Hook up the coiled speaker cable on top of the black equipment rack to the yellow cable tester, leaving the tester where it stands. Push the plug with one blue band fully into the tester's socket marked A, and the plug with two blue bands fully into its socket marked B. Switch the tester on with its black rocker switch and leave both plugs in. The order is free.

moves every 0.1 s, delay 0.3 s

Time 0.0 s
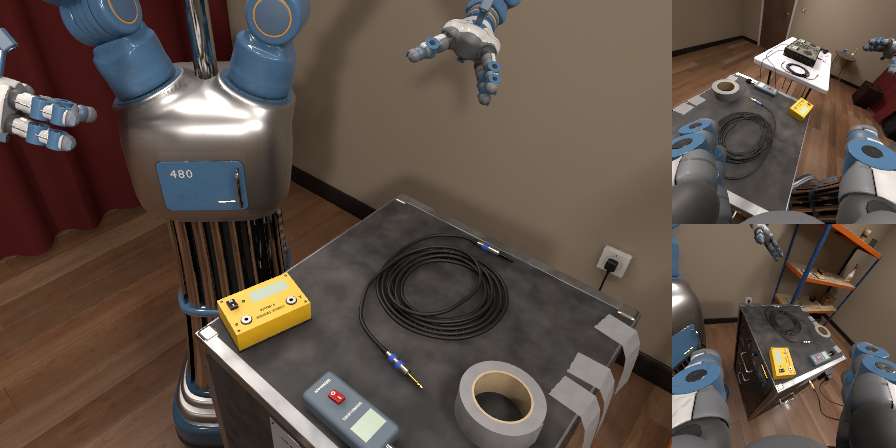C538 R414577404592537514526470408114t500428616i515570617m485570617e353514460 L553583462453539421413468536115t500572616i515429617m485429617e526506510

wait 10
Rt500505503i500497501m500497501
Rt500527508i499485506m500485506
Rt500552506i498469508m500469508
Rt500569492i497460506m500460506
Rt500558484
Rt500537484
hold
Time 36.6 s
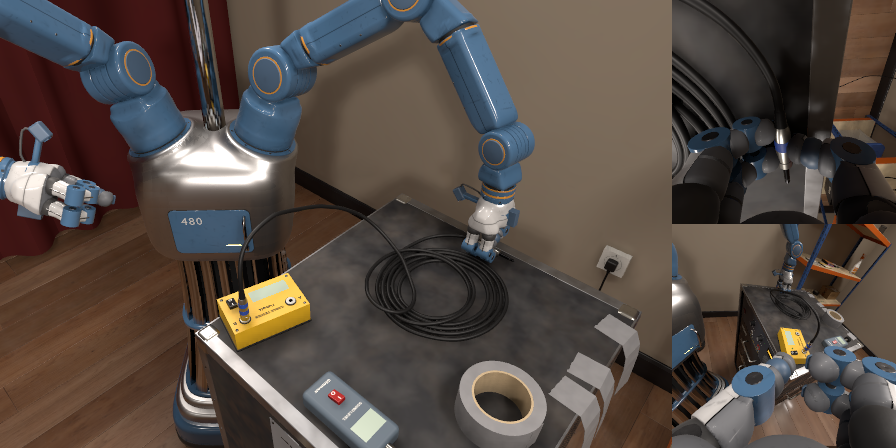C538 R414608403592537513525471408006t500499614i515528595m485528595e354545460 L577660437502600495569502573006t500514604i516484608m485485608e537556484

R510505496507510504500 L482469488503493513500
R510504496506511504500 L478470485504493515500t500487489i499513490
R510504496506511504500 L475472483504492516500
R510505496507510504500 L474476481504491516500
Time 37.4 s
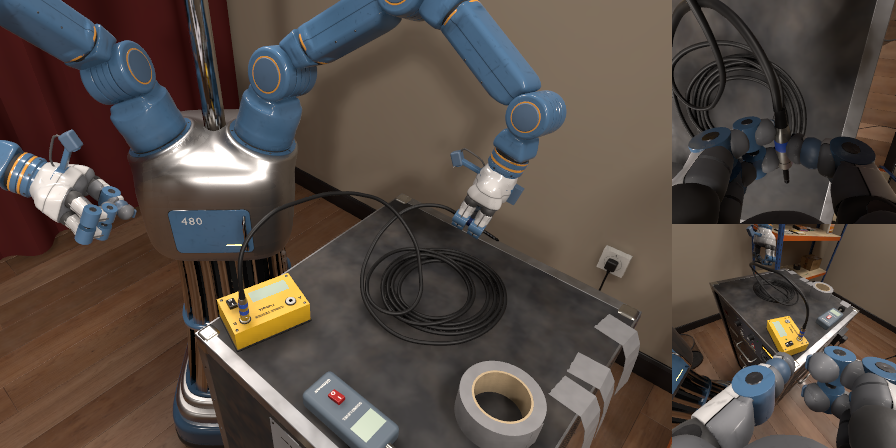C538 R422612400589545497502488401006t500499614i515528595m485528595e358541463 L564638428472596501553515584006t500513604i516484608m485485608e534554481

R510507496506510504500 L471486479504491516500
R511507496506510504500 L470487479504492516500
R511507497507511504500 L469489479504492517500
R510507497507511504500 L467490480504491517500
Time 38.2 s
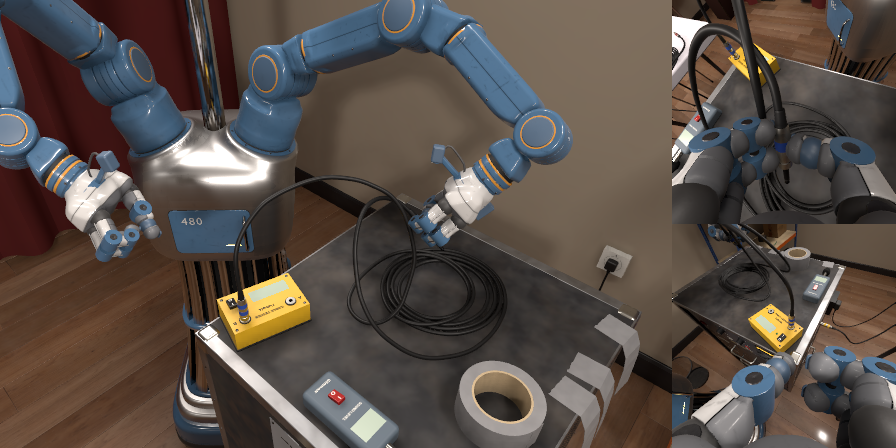C538 R432618396578559480469508405006t500499615i515528595m485528595e365538463 L536625408428569498517520596006t500513604i516484608m485485608e535564471

R511509497507510504500 L455502485504491516500
R510509497506510505500 L453506487504491516500
R510510497506510505500 L451509489504492515500
R511511497506511504500 L453512491503493513500
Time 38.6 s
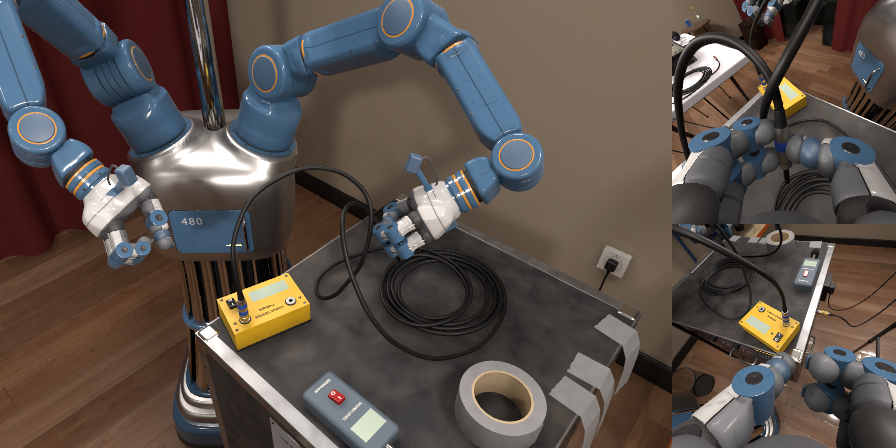C538 R436621395572565475456514411006t500499615i515528595m485528595e370537462 L521623401415553493502517598006t500513604i516484608m485485608e535566469

R511511497506511504500 L457513493502494511500
R510510497506509504500 L464513496502495509500
R509510498505508503500 L472512498501496506500
R507509499505507503500 L480510499501498504500
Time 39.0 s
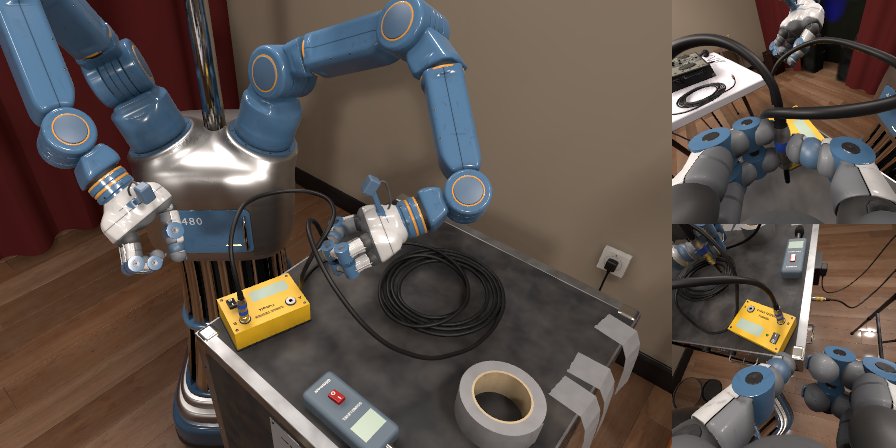C538 R441627393561573471440520422006t500499615i515528595m485528595e379537461 L498627395406531483485509598006t500513604i515484608m485485608e535568467

R506507499504506503500 L486507500500499503500
R505505499502505502500 L492504500
R503504500502503501500
hold
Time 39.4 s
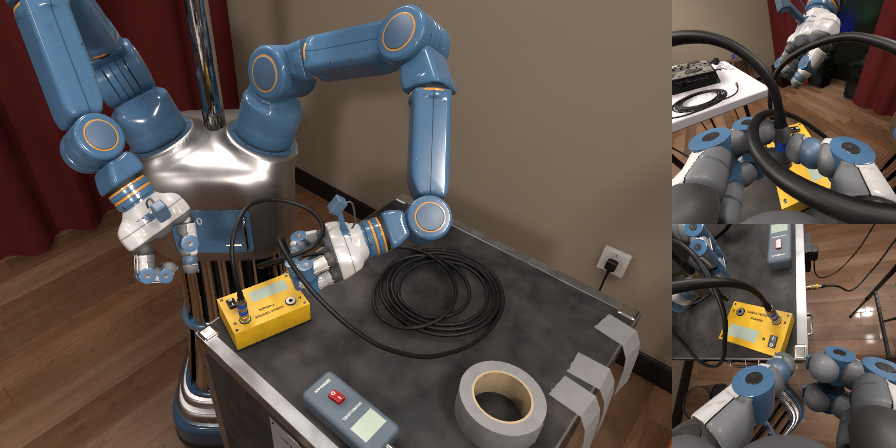C538 R445631392554579470430523433006t500499615i515528595m485528595e389537460 L485633393405521478478504598006t500513604i515484608m485485608e535572465

hold
hold
L500500501
L499502501
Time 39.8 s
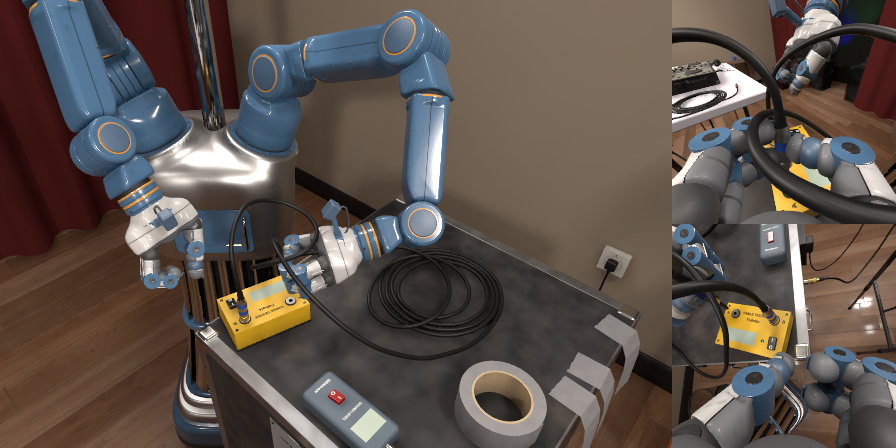C538 R447633392551581470426523437006t500499615i515528595m485528595e393537459 L483634393405520477478504597006t500513604i515484608m485485608e535573465

L498504501
L498505501
L499505501
L500505501
L501505500501500499500
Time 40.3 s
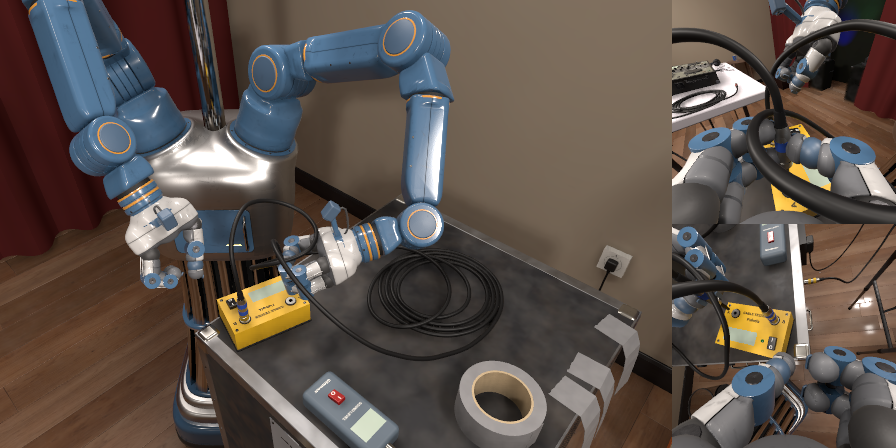C538 R447633392551581470426523437006t500499615i515528595m485528595e393537459 L483635393405520477478504597006t500513604i515484608m485485608e535573464

L501505500
L500503501
L500502501
L501501501
